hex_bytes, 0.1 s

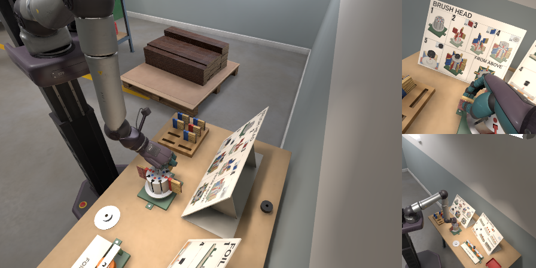R -100 669 525, 17 93 32, 89 -1 -46, 8, tips 15 35 124, 24 57 126, 7 58 125, -10 43 56, -22 42 51. Base. Camera 1625, 2 71 71, 100 -3 0

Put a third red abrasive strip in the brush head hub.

7FE800805800800800DB88047E38017FF81D80180181D802800800800800800800800800800
